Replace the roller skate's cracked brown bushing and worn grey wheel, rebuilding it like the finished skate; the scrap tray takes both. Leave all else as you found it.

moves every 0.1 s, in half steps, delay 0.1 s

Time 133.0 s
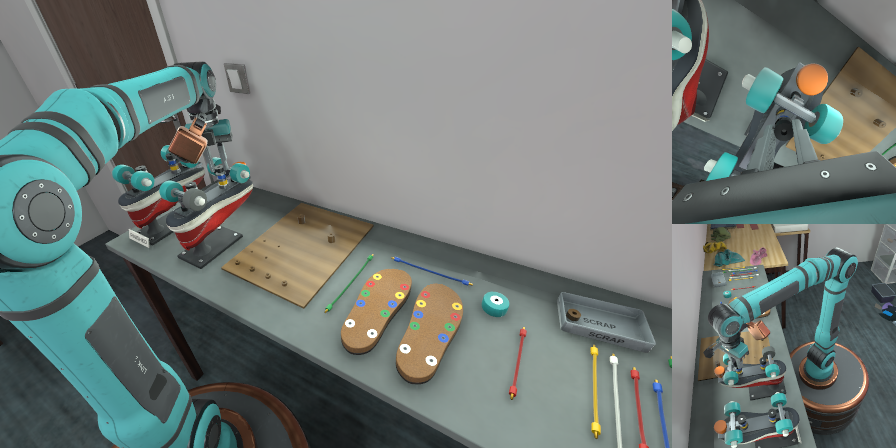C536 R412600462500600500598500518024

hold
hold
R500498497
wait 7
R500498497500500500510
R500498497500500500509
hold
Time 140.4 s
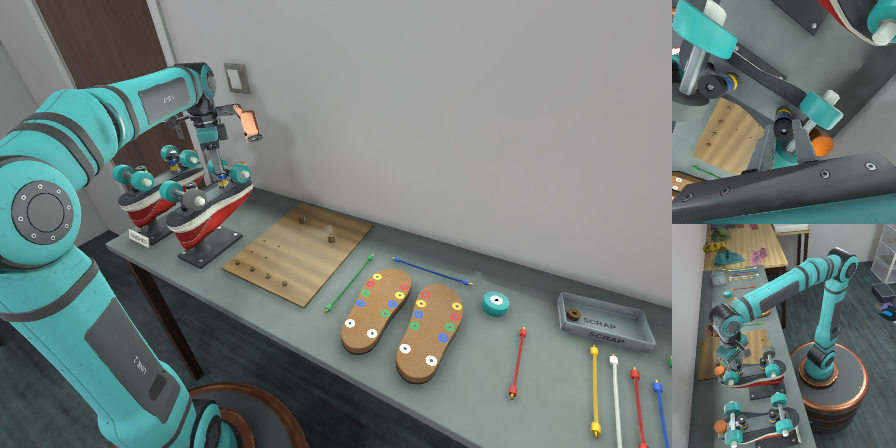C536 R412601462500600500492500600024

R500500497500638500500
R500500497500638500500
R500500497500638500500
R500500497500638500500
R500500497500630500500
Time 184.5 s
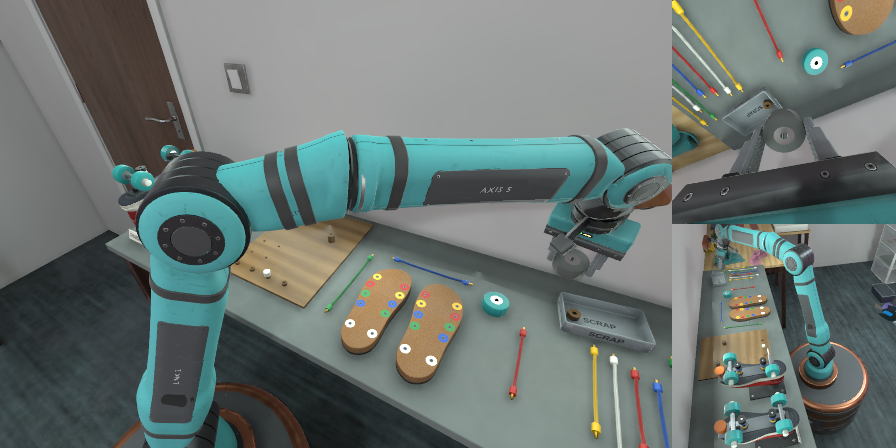C536 R608611364516597519431497573053

R615546483486532521500
R607564486489526518500
R592580488491520514500
R564586492495514510500
R537580496
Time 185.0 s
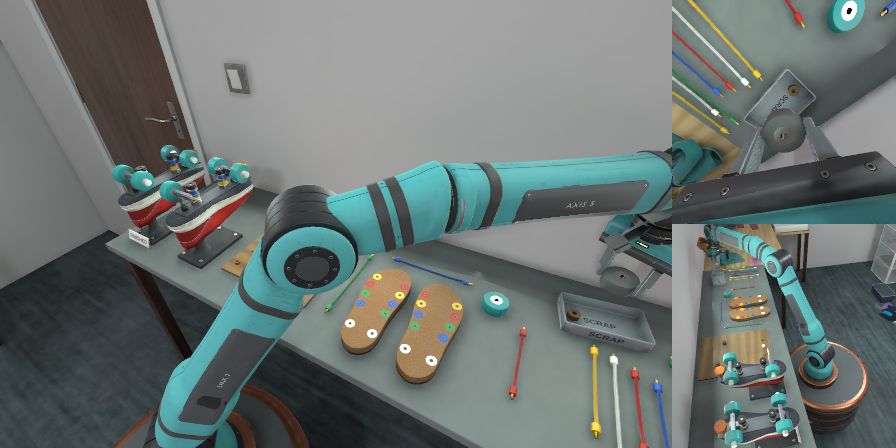C536 R631624361505599509448496585053

R514560498
R503538500
R499520499
hold
hold
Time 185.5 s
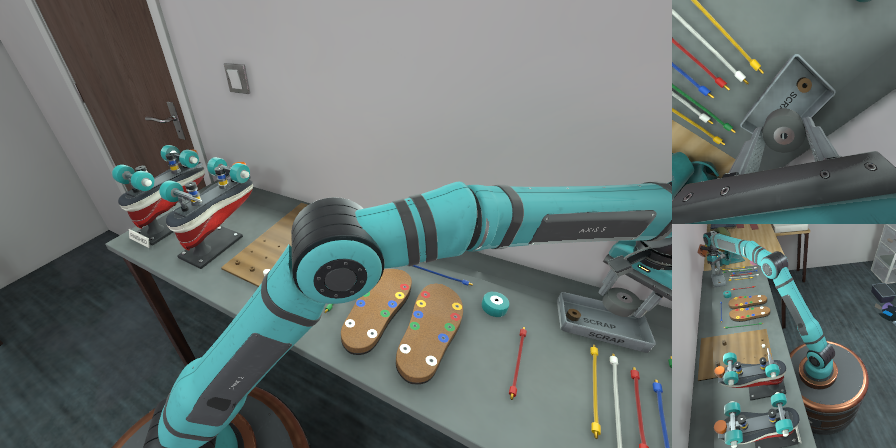C536 R634635361504600508450495586053

hold
hold
hold
R497496500
R496494501
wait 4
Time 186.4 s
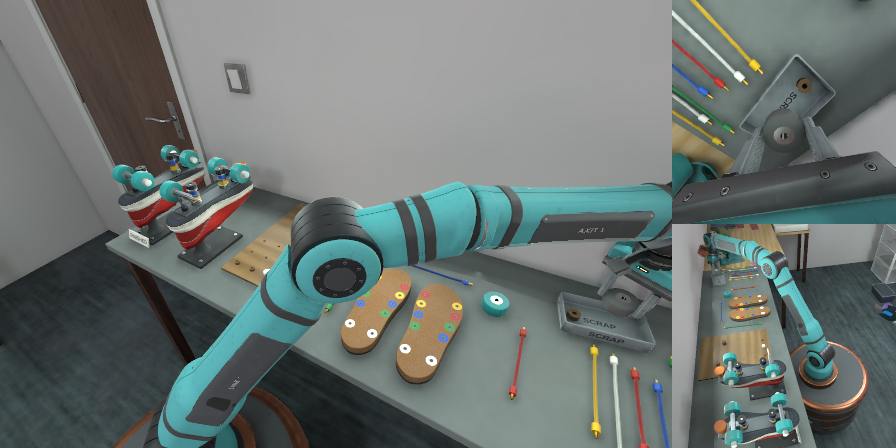C536 R634635361504600508450495586053

R496520498
R496540498
R496558498
R497556500
R497550500
R497542500
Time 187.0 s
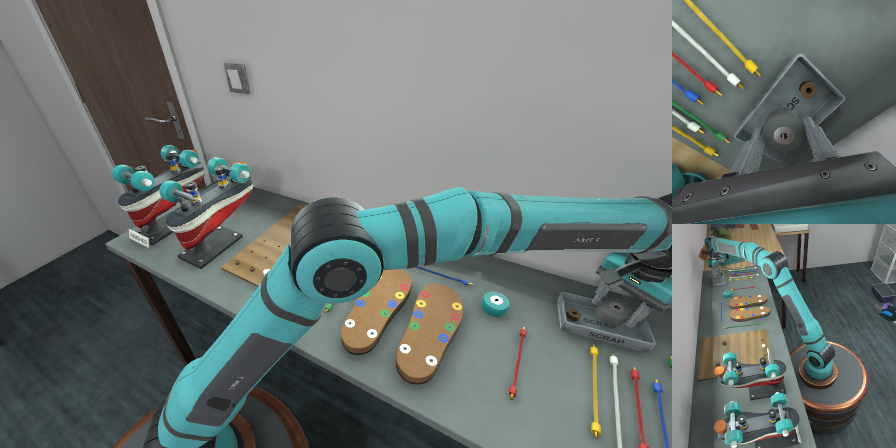C536 R634644361504600508450495586053

R497528500
R499512499
hold
hold
R499500499500500500510
R499500499500500500507
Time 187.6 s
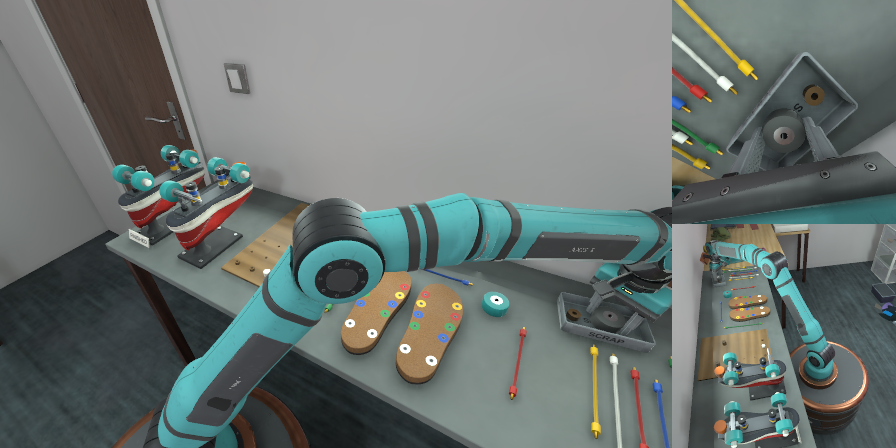C536 R634649361504600508450495586053

hold
hold
R496488498
R496476498
R496458496
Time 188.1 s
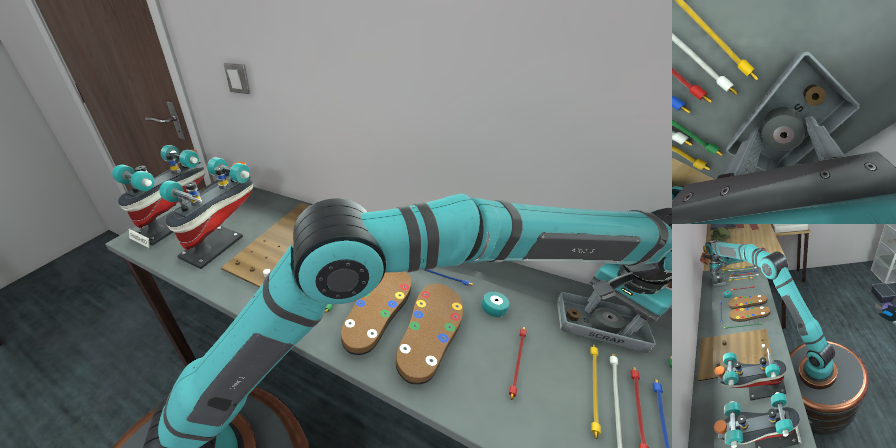C536 R634648361504600508450495586060

R496440496
R487420495499496499500
R473402498499488499500
R450392505497476500500
R423398514496464498500
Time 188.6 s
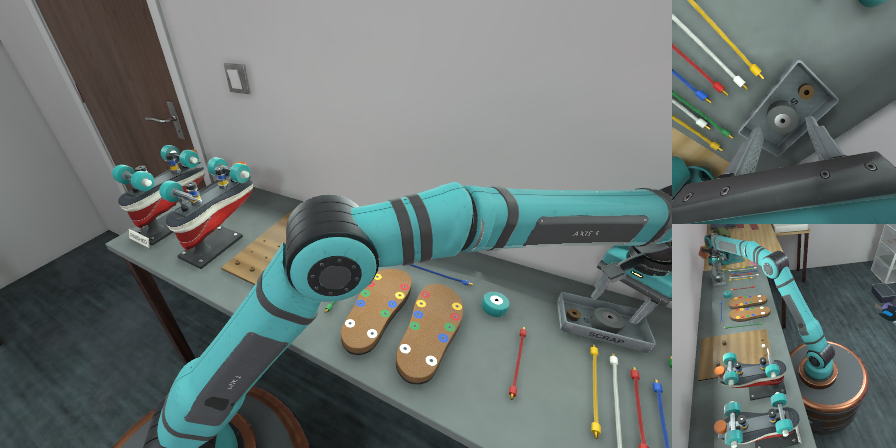C536 R630633360504600507445496584060

R397416524494456500508
R376438531494452500500
R366460535493452501500
R361482539494452503500
R363502540494450503500
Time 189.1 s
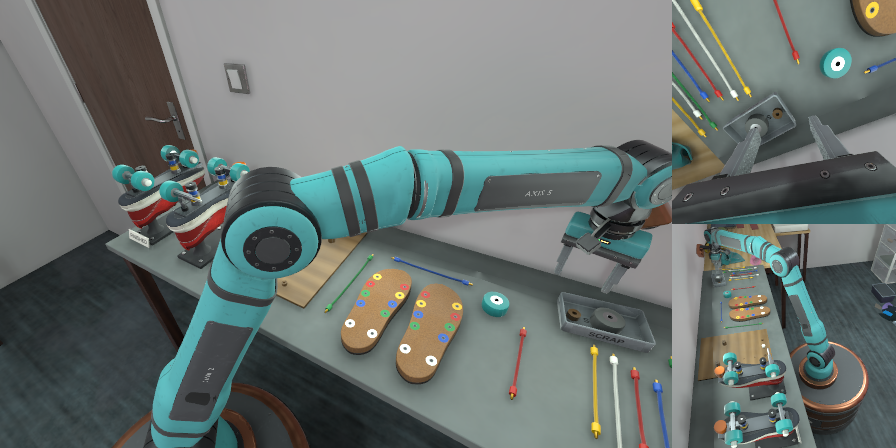C536 R607621367503600504421500562068

R365522540494450503500
R376544536496452501500
R390568531496454501500
R416582524497462503500
R446584515497474503500
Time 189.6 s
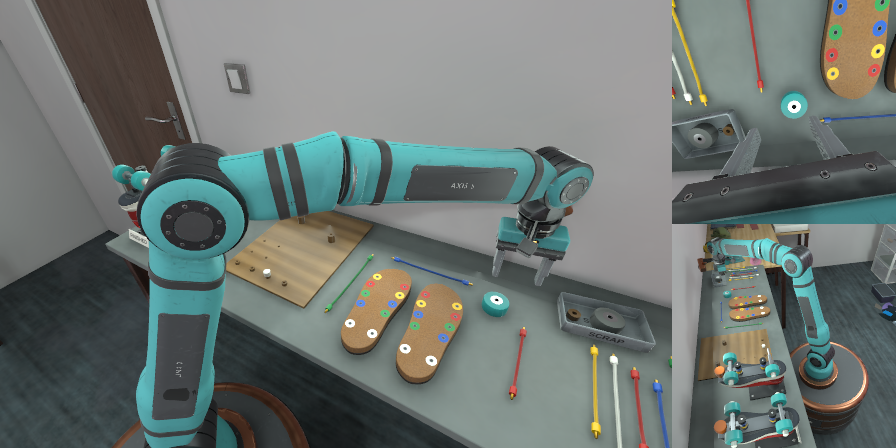C536 R583631374501600501405501532068

R471570507500486503500
R489550502
R494530500
hold
hold
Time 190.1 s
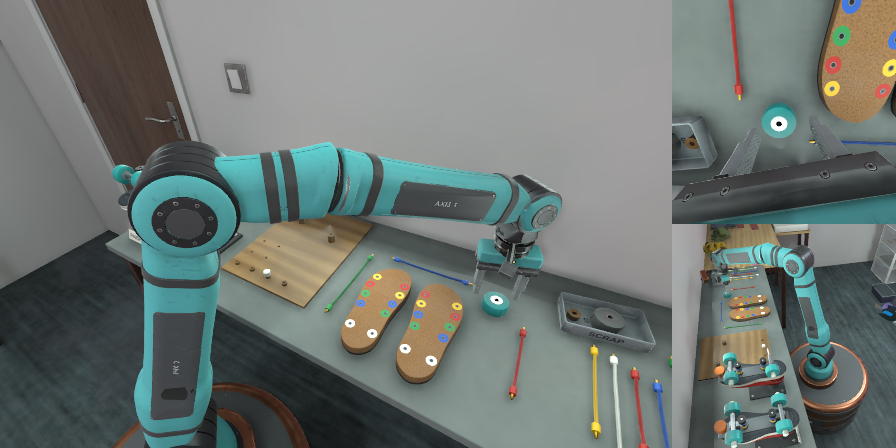C536 R579642375500600500403499526068

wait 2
R506500497
R511504498
R511518498
R506532497
R500540497
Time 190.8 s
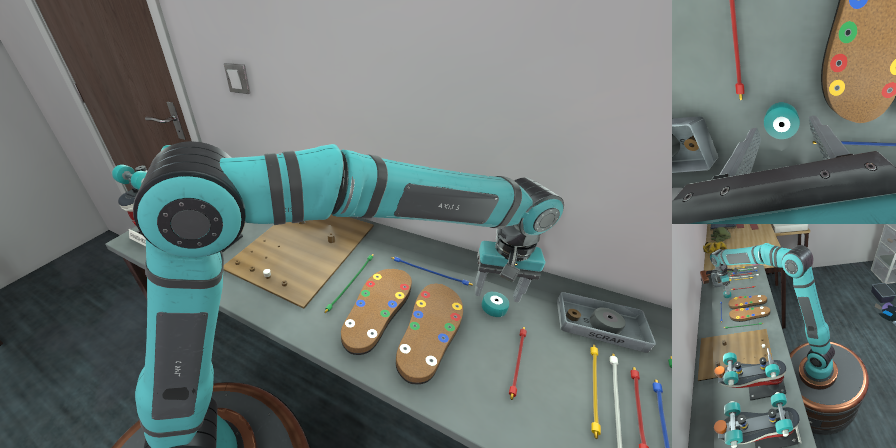C536 R581644375500600500404499526068

R497540497
R499528499
R497514500
hold
R497498500499500499460
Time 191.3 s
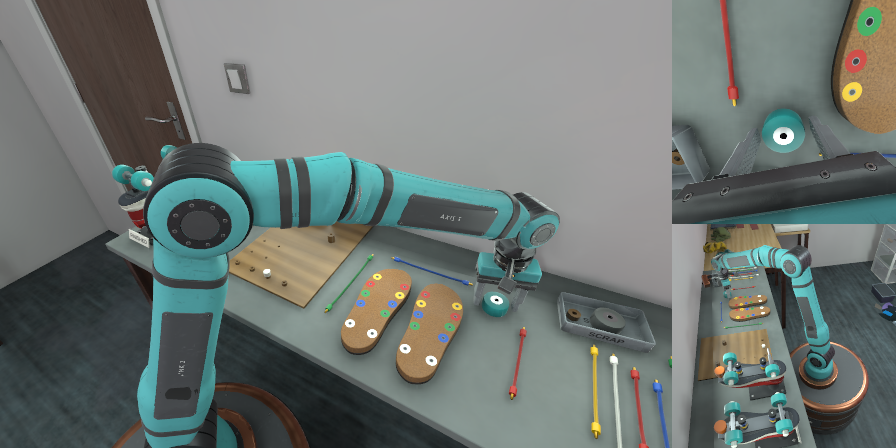C536 R581650375499600500404499526068

R497496500500500500460
R499496499500500500460
R499496499500500500490
R499496499500500500490
R497496500500500500490
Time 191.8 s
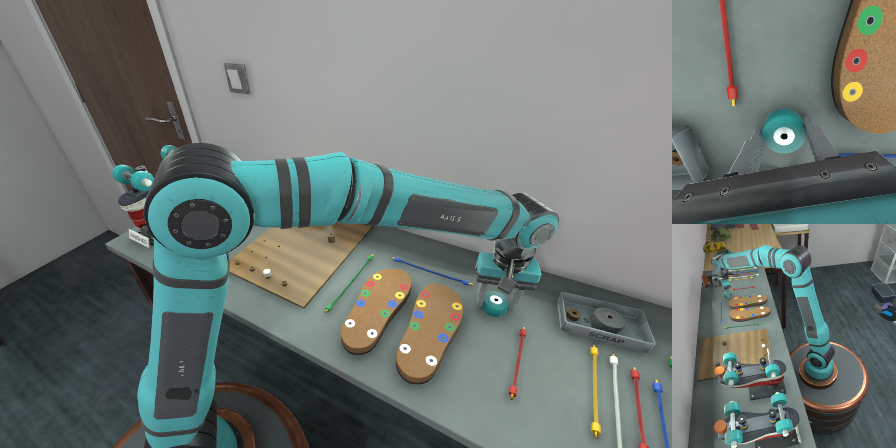C536 R581650375499600500404499526053

hold
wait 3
R499476499
R496450498
R487416501503496497500
R472396505507494496500
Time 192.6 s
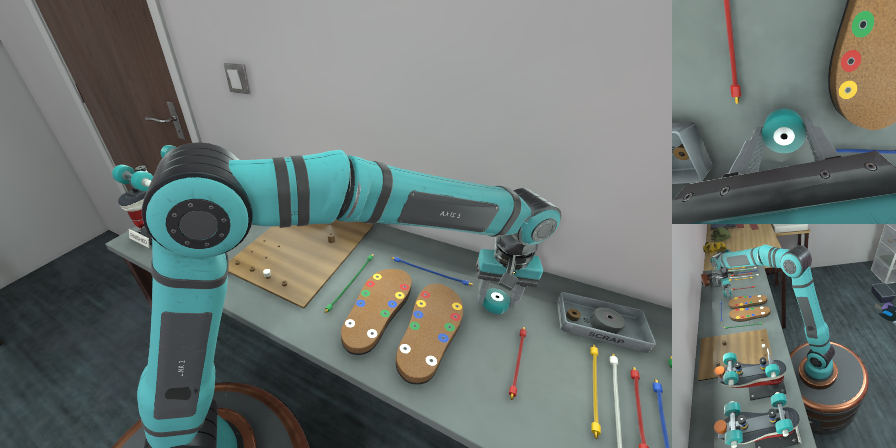C536 R581645375499600500403499526053

R447390511514488495500
R426398514521482497500
R406414519528476495500
R394428522534472496500
R386440527537470496500
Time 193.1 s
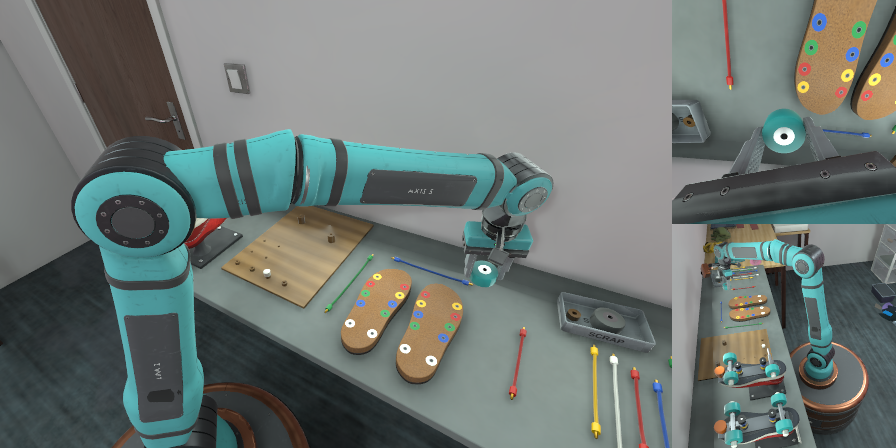C536 R567625378502599515401500513053

R379448528538470497500
R374454529538468500500
R372460529540468501500
R370464530538468503500
R369468529538468506500
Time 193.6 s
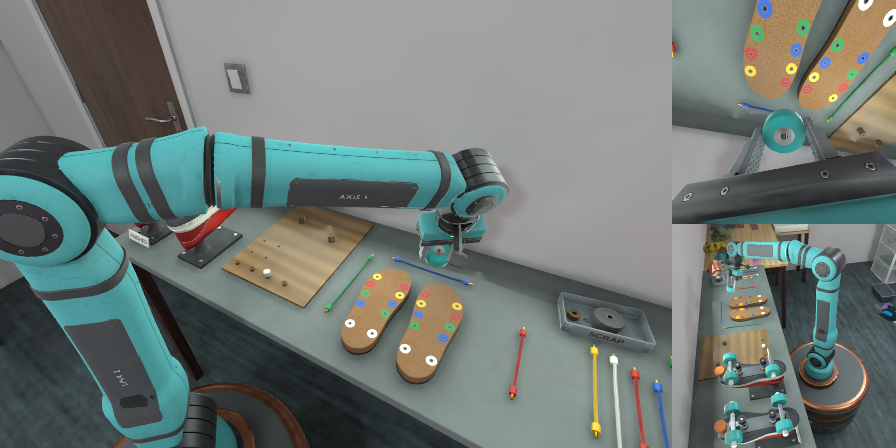C536 R542617384497591541400501491053

R367472530537468507500
R364474530538468509500
R366476532538468511500
R364478530538468511500
R364480530538468514500
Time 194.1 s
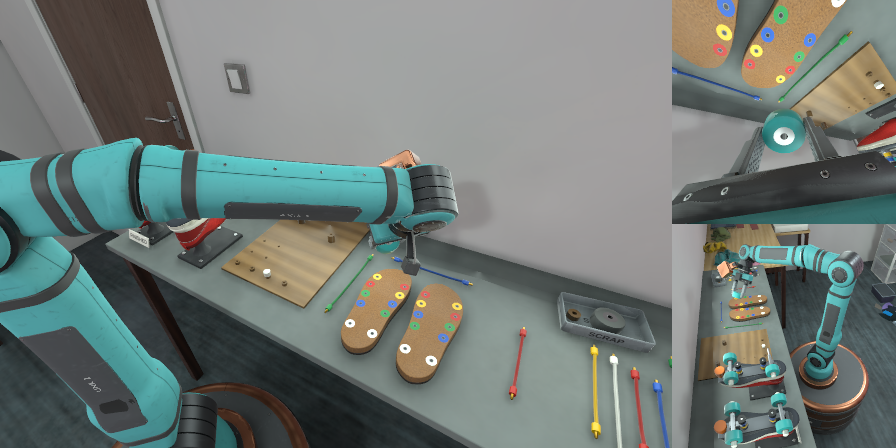C536 R515612391481577561405501469053

R363480532536468516500
R363482532535468517500
R363482532535468520500
R363484532535468520500
R363484532533468521500
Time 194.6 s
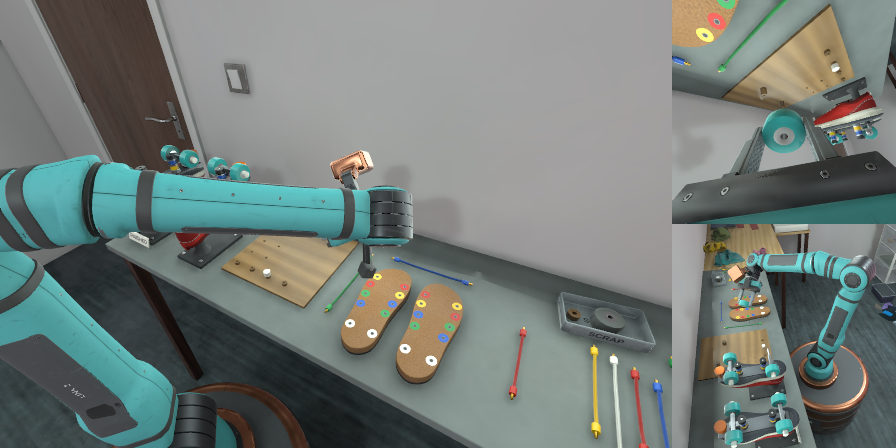C536 R488608398459558571414501450053

R363486532532466522500
R364486530532466525500
R366488532530466527500
R367488533529468528500
R367488533527468529500
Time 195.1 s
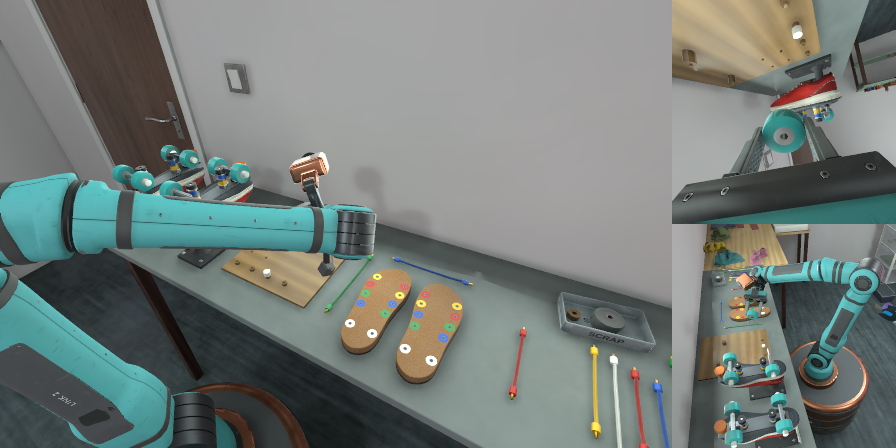C536 R460606405436534569427501432053

R368488535527468529500
R370488536524468529500
R370488539523468531500
R371490543519472526500
R377494546515478522500
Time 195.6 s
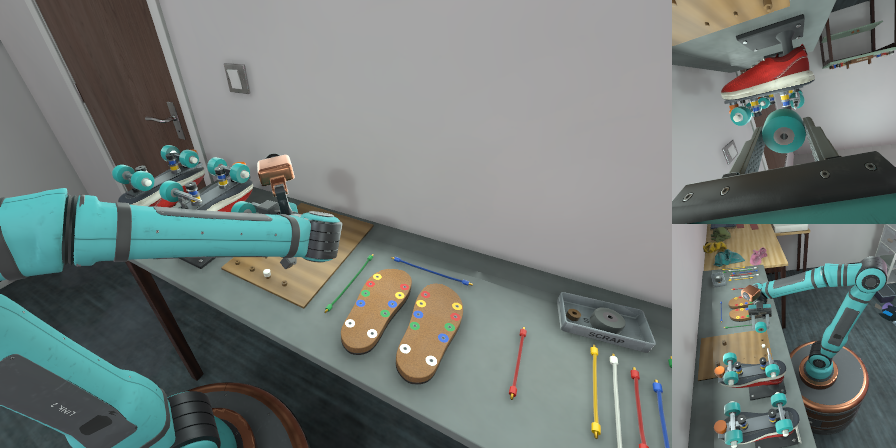C536 R434604413418508556443501418053

R392496545509486516500
R414498539
R439498529
R461498520
R480498511
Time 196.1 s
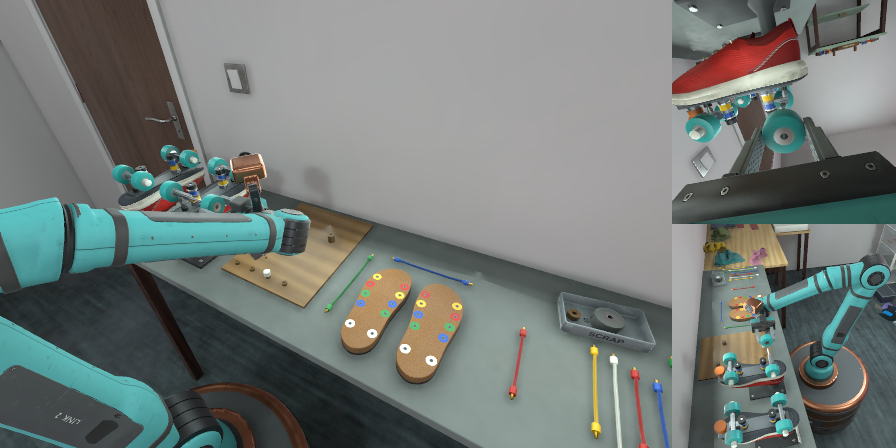C536 R417603420414500551449501414053

hold
hold
R499498499
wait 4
R501500499
hold
hold
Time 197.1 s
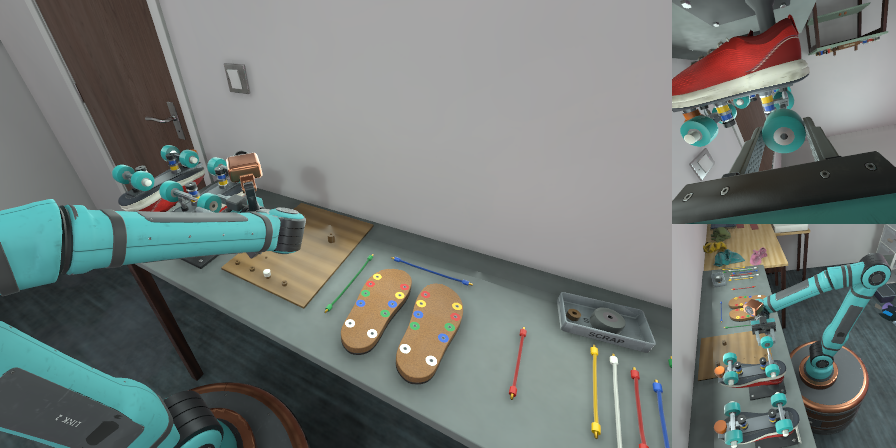C536 R416604421414500551449501414053

hold
hold
R487498504
R477498510
R470498514
R470498514
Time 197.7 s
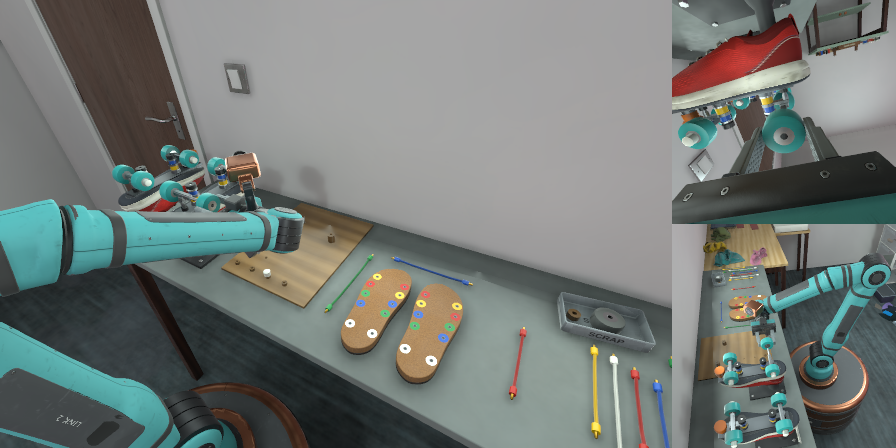C536 R413604423414500551449501414053

R467498517
R461498523
R457498524
R458498522
R471498513
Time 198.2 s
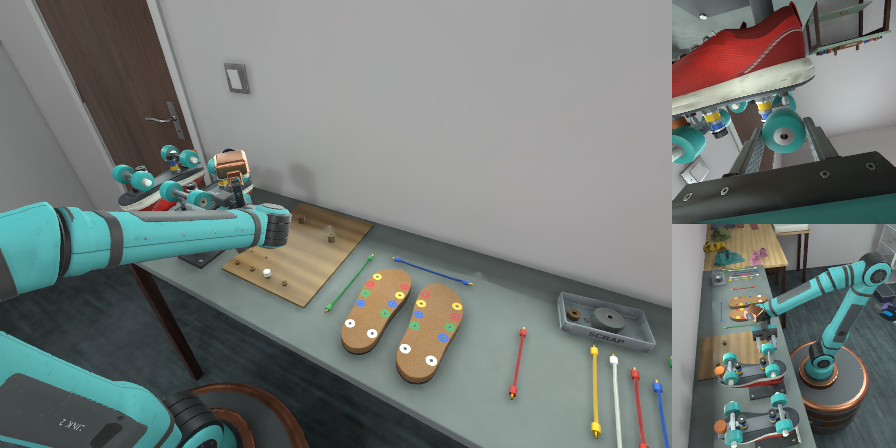C536 R406604427414500551449501414053

R484498506
hold
hold
hold
R500498497500500500510
R500498497500500500509
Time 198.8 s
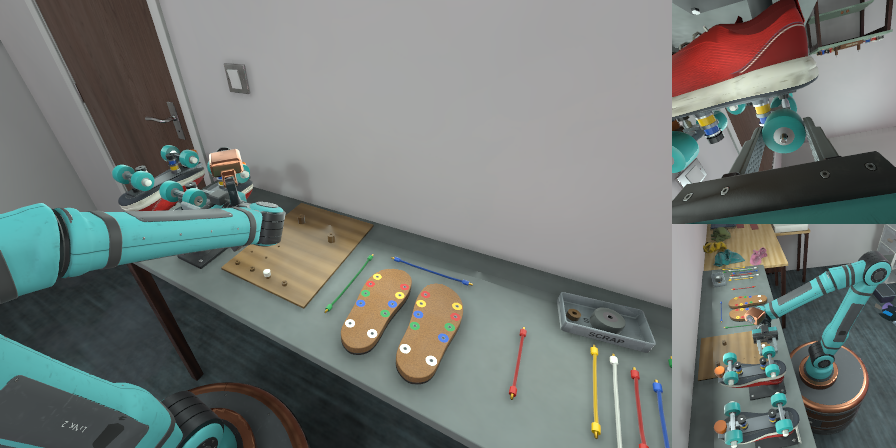C536 R404604428414500551449501414055

hold
hold
R504498496
R515498489
R529498481
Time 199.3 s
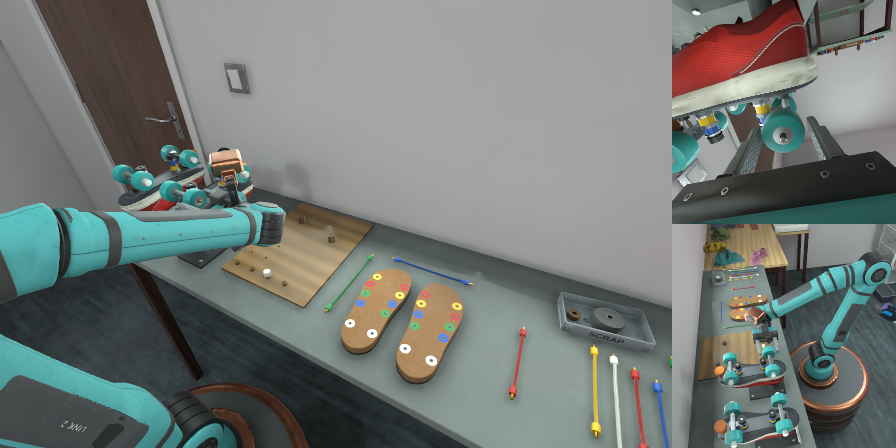C536 R405604428414500551449501414062

R542498472
R551500467499498496500
R552502465495498488500
R552508468488498478500
R546512471481500468500
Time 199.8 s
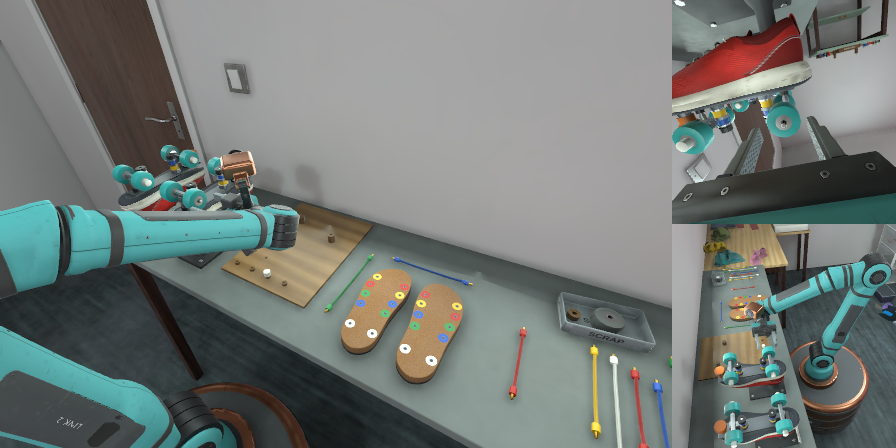C536 R414604422414505551449501414062

R545516472477500461468
R543518473475500458500
R543522473473500457500
R543524473473500457500
R543526473473500454500
